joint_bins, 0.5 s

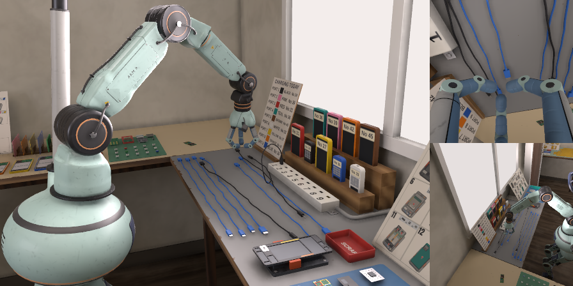R joints -17 34 89 9 45 -119, 524 203 85, 4 17 -98, -64 76 11, 17, tips 0 -17 133, 15 8 132, -14 8 133. Torso joints 277. Base. Camera -63 -1049 515, 34 89 -29, 93 -37 -4

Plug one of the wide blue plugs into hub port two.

126 142 130 144 114 70 31 128 128 128 128 128 128 128 128 128 128 128 128 128
